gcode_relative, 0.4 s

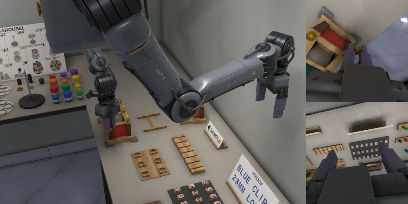R 546 -97 368, 0 0 -100, 0 -100 0, 94. L 86 310 107, 0 0 -100, -85 -53 0, 15. Base. Camera -82 -958 1035, 23 81 -54, 96 -29 -3

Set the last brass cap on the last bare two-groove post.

T2 G91 G1 X4.2 Y24.7 Z16.1 A0.1 B0.0 C14.8 S0.0
